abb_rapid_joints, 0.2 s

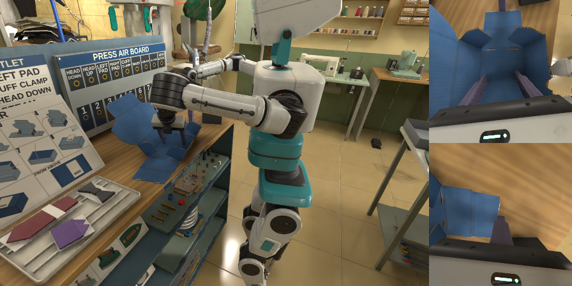R joints 95 54 -100 101 -89 85 -132, 463 -285 12, 0 -2 -100, -3 -100 2, 0. L joints 107 21 -120 95 -63 38 -25, 474 -33 19, 6 -48 -88, -99 -11 0, 79. Torso joints 396. Base. Camera 142 832 525, 14 -86 -49, -98 -18 3
T_ROB_R: MoveAbsJ [94.9,54.4,-100.0,101.4,-89.1,84.7,-131.6], vmax, fine, tool0;
T_ROB_R: g_MoveTo 0.0;
T_ROB_L: MoveAbsJ [106.6,21.1,-120.1,95.5,-62.7,38.3,-24.5], vmax, fine, tool0;
T_ROB_L: g_MoveTo 79.5;
Set_torso [395.8];
Set_base [0.0,0.0,0.0];

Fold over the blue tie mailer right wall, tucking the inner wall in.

T_ROB_R: MoveAbsJ [94.8,53.9,-99.9,101.2,-89.0,84.5,-131.3], vmax, fine, tool0;
T_ROB_R: g_MoveTo 0.2;
T_ROB_L: MoveAbsJ [105.8,20.7,-120.6,95.1,-63.2,37.9,-24.7], vmax, fine, tool0;
T_ROB_L: g_MoveTo 79.7;
